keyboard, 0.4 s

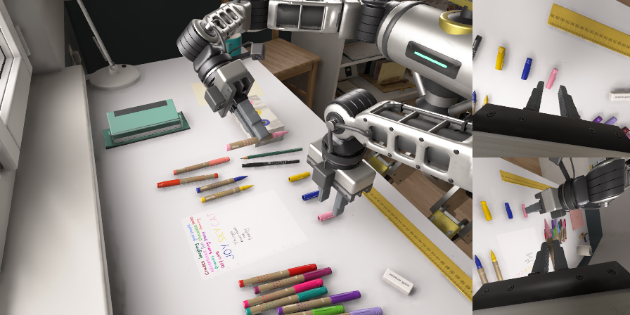R 31 356 485, 52 56 -64, 22 -81 -54, 11. L 165 485 439, 2 100 8, 50 6 -86, 29. Base. Camera 536, -2 64 77, 100 3 0

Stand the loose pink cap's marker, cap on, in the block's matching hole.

R> a1 x11 L> d18 f2 w9 k4 e7 j2
